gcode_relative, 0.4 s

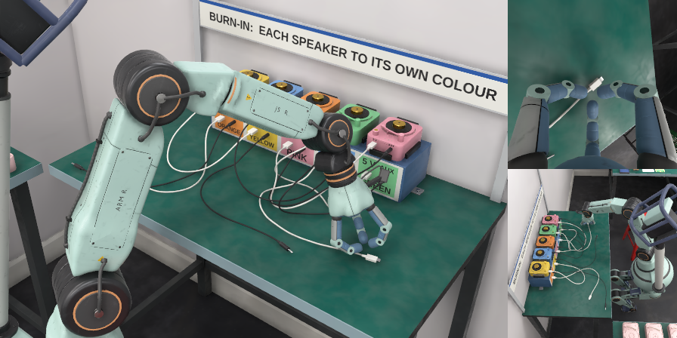R 417 -307 26, 4 -41 -91, -81 -55 21, 17, tips 0 -17 133, 14 8 132, -14 9 132. Base. Camera -481 -704 828, 67 50 -54, 60 -80 1

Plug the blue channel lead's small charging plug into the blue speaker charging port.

G91 G1 X0.7 Y-6.5 Z-12.0 A-0.8 B-0.3 C3.5 S19.0
